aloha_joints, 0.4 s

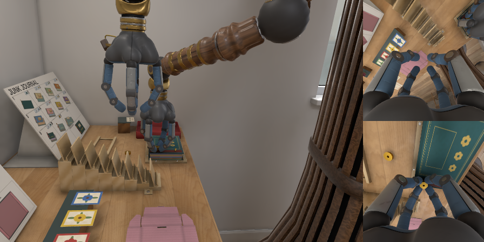R joints -78 68 117 103 120 71 -19, 536 -35 59, 0 1 -100, -96 28 0, 17, tips 0 -17 179, 19 -1 179, 1 19 178, -18 0 179. L joints 45 106 -120 125 -94 56 4, 540 201 269, 0 0 -100, 29 -96 0, 36, tips 0 28 179, 28 0 179, 0 -28 178, -27 0 179. Torso joints 504. Base. Camera 318 795 434, 15 -94 -30, -98 -18 6
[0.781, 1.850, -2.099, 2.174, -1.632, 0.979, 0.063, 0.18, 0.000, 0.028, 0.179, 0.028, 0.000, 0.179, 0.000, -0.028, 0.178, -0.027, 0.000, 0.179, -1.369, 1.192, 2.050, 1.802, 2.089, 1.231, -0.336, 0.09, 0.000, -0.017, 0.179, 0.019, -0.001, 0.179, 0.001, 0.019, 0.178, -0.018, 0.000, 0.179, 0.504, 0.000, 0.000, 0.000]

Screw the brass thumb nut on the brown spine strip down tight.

[0.782, 1.851, -2.099, 2.175, -1.632, 0.978, 0.063, 0.18, 0.000, 0.028, 0.179, 0.027, 0.000, 0.178, 0.000, -0.028, 0.178, -0.027, 0.000, 0.179, -1.300, 1.314, 2.147, 1.801, 2.002, 1.096, 0.436, 0.01, 0.000, -0.008, 0.174, 0.004, 0.002, 0.171, -0.001, 0.005, 0.170, -0.003, -0.002, 0.171, 0.504, 0.000, 0.000, 0.000]
